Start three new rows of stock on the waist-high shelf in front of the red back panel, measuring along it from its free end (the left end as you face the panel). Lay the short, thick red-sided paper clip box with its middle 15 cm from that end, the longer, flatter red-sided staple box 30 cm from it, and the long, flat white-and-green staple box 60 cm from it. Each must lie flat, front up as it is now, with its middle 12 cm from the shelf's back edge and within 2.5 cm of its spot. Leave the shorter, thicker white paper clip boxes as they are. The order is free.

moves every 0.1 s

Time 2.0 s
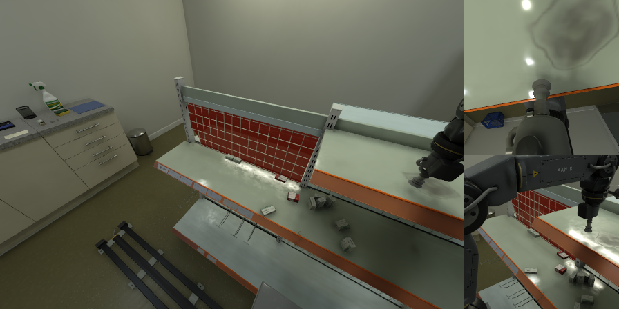C539 R610573314500600500586500449040e558536245

hold
B500502500
B500508500
B500517500
B500526500
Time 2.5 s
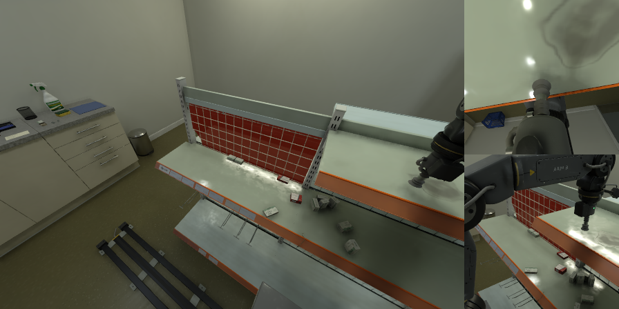C539 R610573314500600500586500449040e559537244

B500534501
B499540501
B499547501
B500553500
B500558500
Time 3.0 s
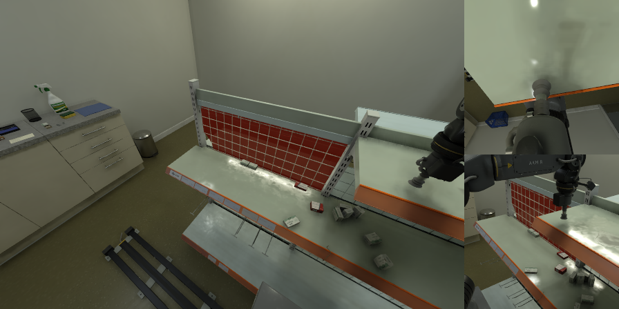C539 R610573314500600500586500449040e561536243

B500562501
B500565501
B500567501
B500568501
B499569501
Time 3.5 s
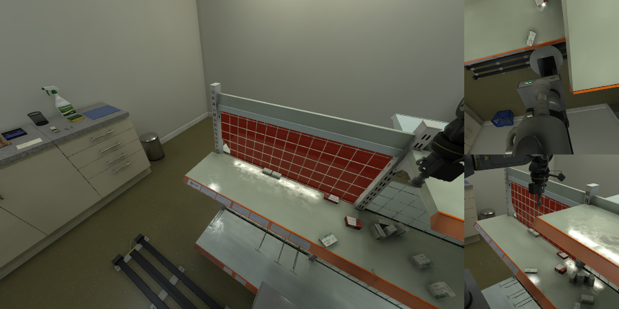C539 R610573314500600500586500449040e562537243

B499568501
B501566501
B501563501
B499560500
B500555500
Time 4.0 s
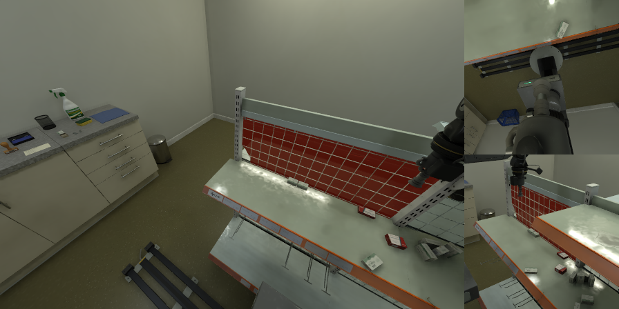C539 R610573314500600500586500449040e561536244

B501549501
B500543501
B500536500
B500528500
B500520500
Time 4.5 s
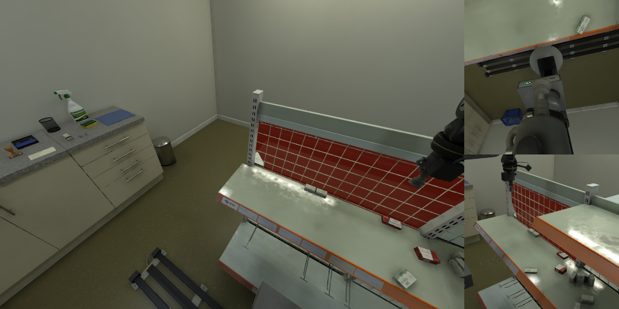C539 R610573314500600500586500449040e559536244

B500512500
hold
hold
hold
hold
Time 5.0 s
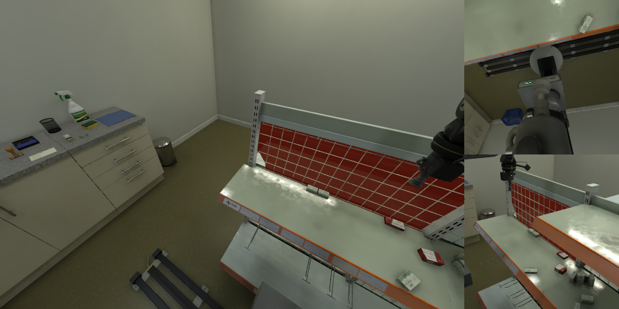C539 R610573314500600500586500449040e558536245

hold
hold
R505509497
R510519493
R516529489
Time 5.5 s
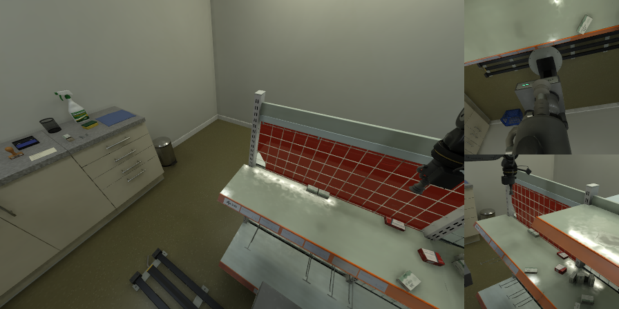C539 R613578312500600500586500449040e558536245

R520537486
R522541485
R523542484
R523543484
R523543484
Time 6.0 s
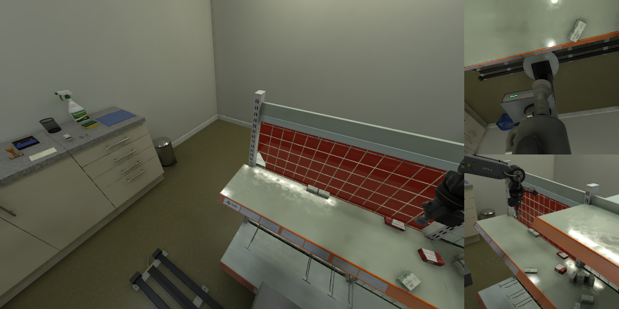C539 R626602304500600500586500449040e562537245

R523542485
R523542485
R523542485
R523542484500501500500
R523542484
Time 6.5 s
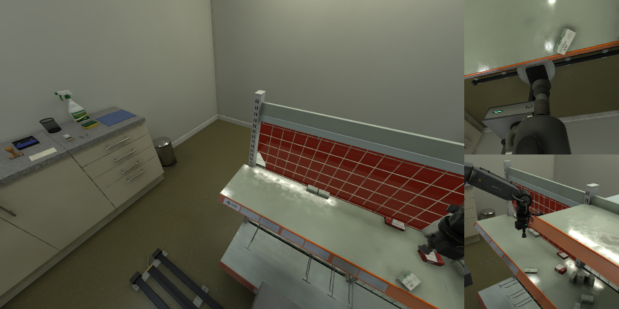C539 R639626295499600500586501448040e574540247

R523542484
R522541485
R521539486e529513500
R517532489500500499500
R512523491
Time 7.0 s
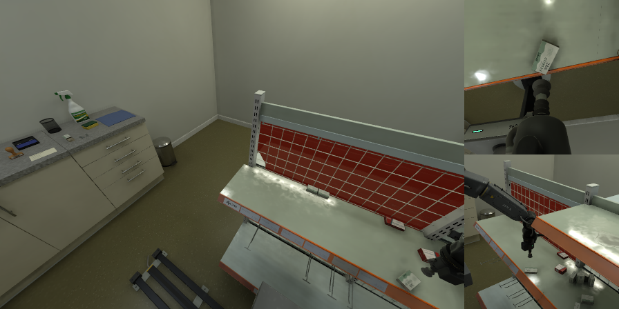C539 R650646288499600500586500448040e589547248

R506511495
R502503499
hold
hold
R500508500500500500460
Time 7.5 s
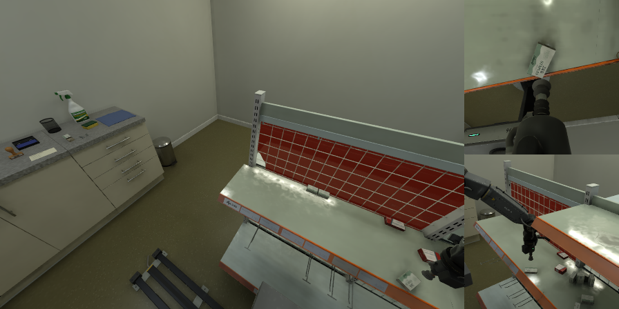C539 R651648287500600500586500448040e591548248

R500516501
R500525501
R499530501
R499527500
R500521500
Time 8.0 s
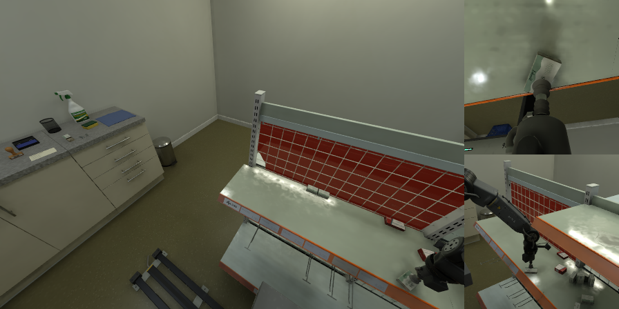C539 R651662288500600500586500448000e598552251

R500516500
R500511500
R500502500
R499493499
R499481501
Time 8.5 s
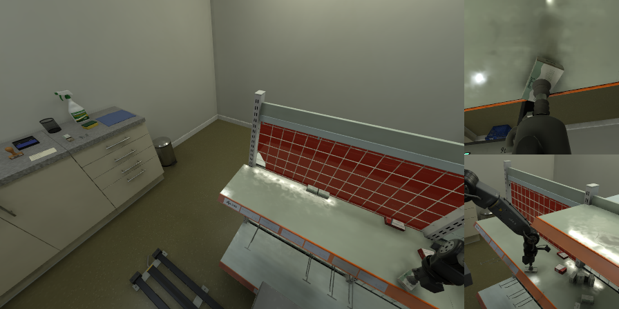C539 R651663288500600500586500448000e599554252

R499473505
R496474512
R494480518
R496489513
hold
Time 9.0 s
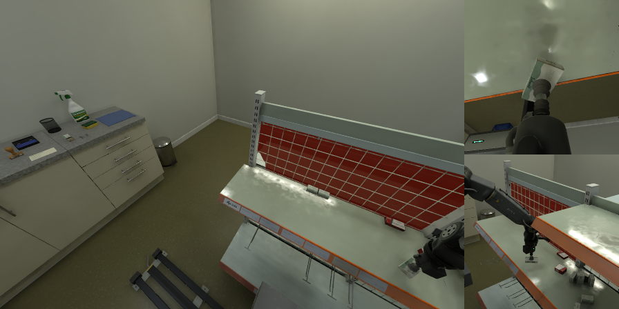C539 R649653294500600500586500448000e594550252

R500500500
hold
R499500502
R497500509
R494500519
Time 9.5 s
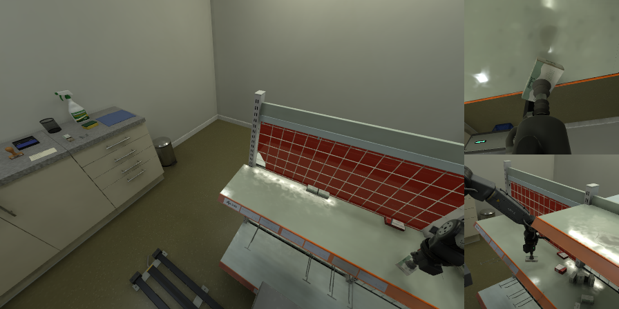C539 R648653297500600500586500448000e593550253

R490500531
R487500540
R485500545
R484501545
R484502545
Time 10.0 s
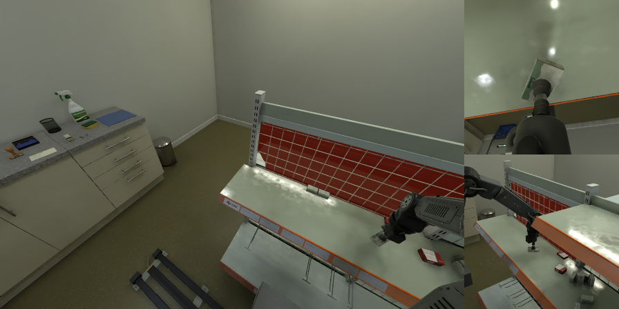C539 R640653319500600500586500448000e594553263

R485504545
R487512541
R489520534e508518521
R493523520
R498521507
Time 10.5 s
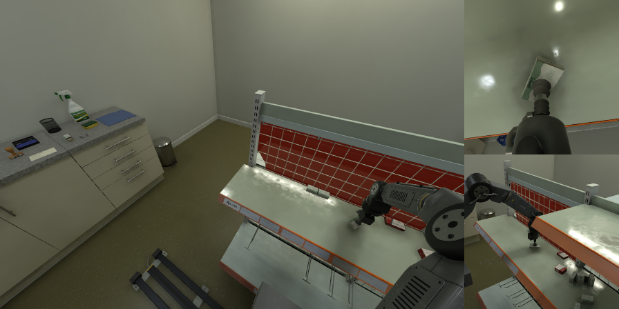C539 R634662336500600500586500448000e596562275

R500516501
R500511500500500500530
hold
hold
R500502500
hold
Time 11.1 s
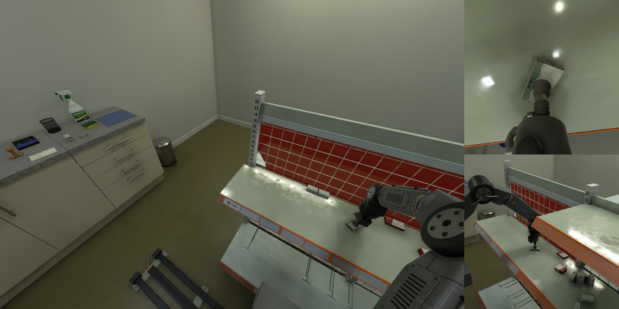C539 R634666336500600500585500448000e598564277

R500502500500500500500
hold
hold
hold
hold
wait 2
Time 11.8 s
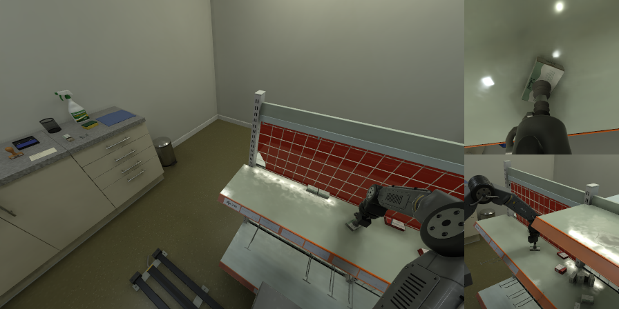C539 R634666336500600500585500448040e598564277

R500490500
R501479499
R505469496
R512463493500500499500
R523469486
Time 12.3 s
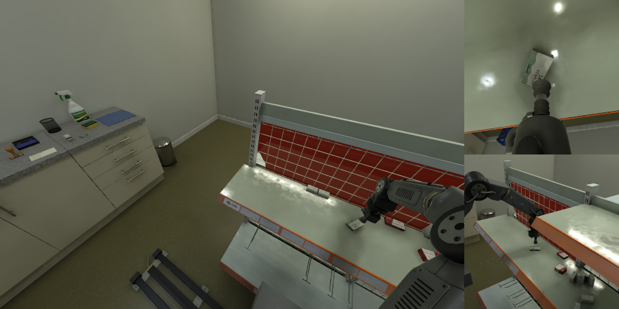C539 R636653335501600500586499448040e595559272

R534478479500500499500
R539489475
R540495474499500499500
R541499475499500498500
R541501475
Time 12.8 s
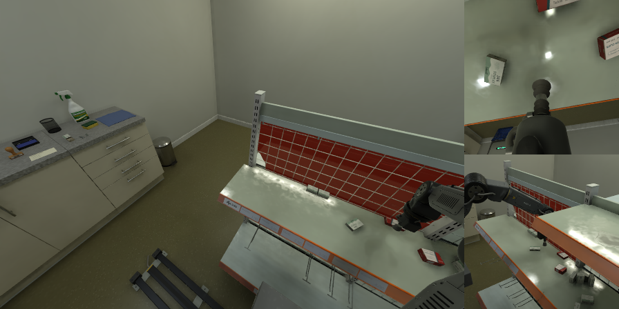C539 R657647322503600499585497448040e600560266

R540502475500500499500
R538501476
R530501481500500498500
R521501486
R511500493
